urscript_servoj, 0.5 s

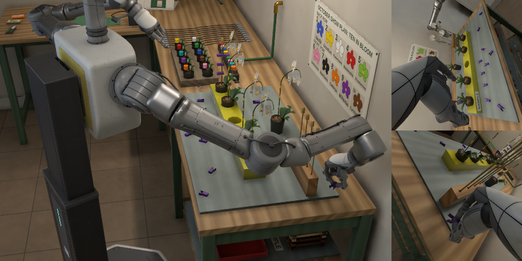R joints 40 54 -22 56 93 -92 -100, 632 -526 84, 10 -6 -99, -8 100 -6, 0, tips 18 42 122, 19 66 123, 7 49 68, -11 47 60. L joints -14 83 27 137 104 -59 -55, 464 381 331, 50 5 -87, -9 100 0, 55, tips 11 -2 134, 16 -100 135, 7 -47 80, -11 -44 71. Torso joints 810. Base. Camera -464 -1378 1163, 45 71 -54, 84 -54 -2
servoj([0.7020, 0.9479, -0.3894, 0.9781, 1.6255, -1.6101, -1.7395]) # right
rq_move(255) # right
set_thumb([0.018, 0.042, 0.122]) # right
set_index([0.019, 0.066, 0.123]) # right
set_middle([0.007, 0.049, 0.068]) # right
set_ring([-0.011, 0.047, 0.060]) # right
servoj([-0.2390, 1.4405, 0.4754, 2.3985, 1.8078, -1.0248, -0.9539]) # left
rq_move(119) # left
set_thumb([0.011, -0.002, 0.134]) # left
set_index([0.016, -0.100, 0.135]) # left
set_middle([0.007, -0.047, 0.080]) # left
set_ring([-0.011, -0.044, 0.071]) # left
set_torso([0.810])
set_base([0.000, 0.000, 0.0000])

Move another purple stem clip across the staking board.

servoj([0.4731, 1.1405, -0.4397, 1.4953, 1.7508, -1.7598, -1.9765]) # right
set_thumb([0.021, 0.068, 0.108]) # right
set_index([0.023, 0.040, 0.108]) # right
servoj([-0.2377, 1.4412, 0.4716, 2.3971, 1.8072, -1.0234, -0.9550]) # left
set_thumb([0.011, -0.003, 0.134]) # left
set_ring([-0.011, -0.044, 0.072]) # left
set_base([0.000, 0.000, 0.0005])
